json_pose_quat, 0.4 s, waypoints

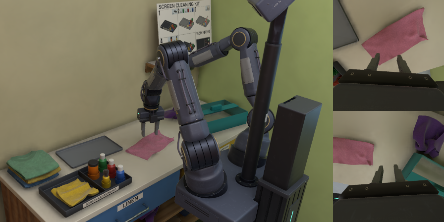R 497 -181 138, 9 2 -100, 35 -94 1, 30. L 454 54 91, 5 -5 -100, -44 -90 2, 50. Base. Camera -549 1070 854, 61 -68 -41, -72 -69 7
{"right": {"position": [0.497, -0.181, 0.138], "rotation": [0.003, -0.983, -0.175, -0.048], "gripper": 0.030}, "left": {"position": [0.454, 0.054, 0.091], "rotation": [0.019, 0.974, -0.223, 0.032], "gripper": 0.050}, "base": [0.000, 0.000, 0.000]}

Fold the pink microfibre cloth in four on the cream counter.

{"right": {"position": [0.529, -0.226, 0.162], "rotation": [0.001, -0.995, -0.043, -0.091]}, "left": {"position": [0.469, 0.026, 0.092], "rotation": [0.005, 1.000, 0.024, 0.008]}}
